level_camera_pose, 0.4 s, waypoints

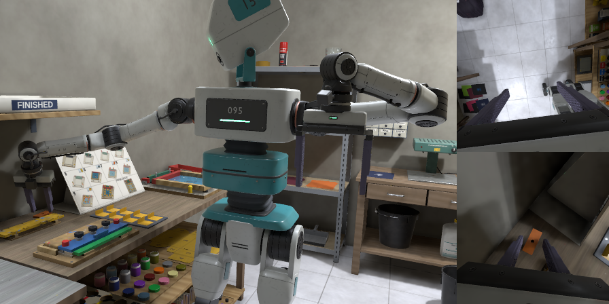R -714 465 1416, -3 93 36, 100 0 8, 54. L 235 196 825, 0 100 0, -92 0 39, 128. Base. Camera 1275, 0 15 99, 100 -3 0
R321616604497593536600500508054 L559549456500600500408500539128 B500500500

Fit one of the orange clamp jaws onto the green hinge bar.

R321619605497593536600500508014
